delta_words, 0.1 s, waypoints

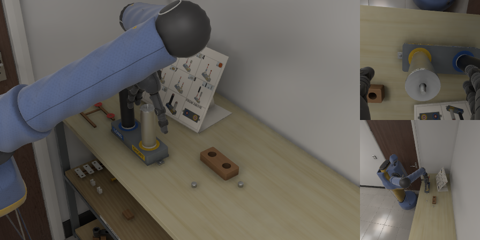R -108 946 1400, -1 100 2, -59 -3 81, 152, tips 0 -92 176, 15 90 179, -15 91 178. Base. Camera 1114, 0 57 82, 100 0 0

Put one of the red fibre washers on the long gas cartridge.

R up 40 tipaway 0t500504500i500498499m500497500 B500500500
